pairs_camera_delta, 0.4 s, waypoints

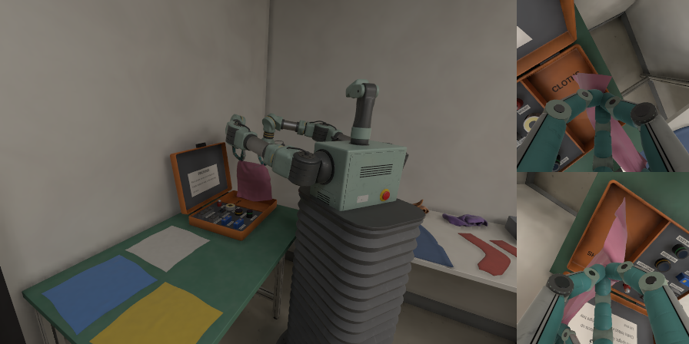R 34 -56 1377, -14 91 38, -44 29 -85, 0, tips 0 -5 148, 9 6 147, -6 3 148. L -104 -86 1439, 4 78 63, 43 -58 69, 0, tips 0 4 148, 8 -3 148, -7 -4 149. Base. Camera 622, 4 -96 -28

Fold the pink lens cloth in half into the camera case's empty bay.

R: position x=-6 y=+8 z=+4 rotation rx=-0.1 ry=+0.5 rz=+0.1 grip=+3 thumb thumb_x=+0 thumb_y=+14 thumb_z=-8 index index_x=-16 index_y=-10 index_z=-10 middle middle_x=+16 middle_y=-9 middle_z=-11 | L: position x=-6 y=+3 z=+2 grip=+6 thumb thumb_x=+0 thumb_y=-13 thumb_z=-7 index index_x=-18 index_y=+8 index_z=-11 middle middle_x=+19 middle_y=+11 middle_z=-12 | base forward=+0 left=+0 turn_left=+0.0
